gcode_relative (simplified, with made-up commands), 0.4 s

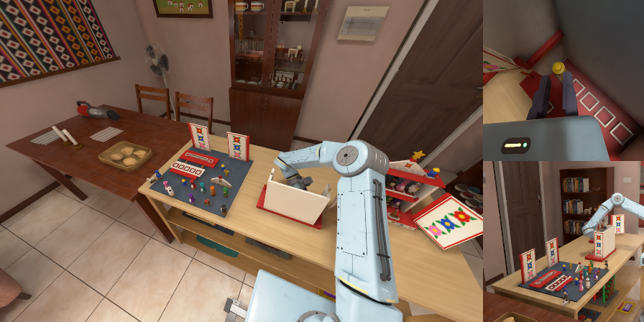R 491 103 100, -49 -65 -58, -80 59 2, 20. Base. Head 22 43. Camera 17 215 719, 68 27 -69, 37 -93 0

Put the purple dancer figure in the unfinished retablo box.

G91 G1 X16.7 Y0.8 Z25.7 A-0.5 B-0.1 C0.5 S20.0
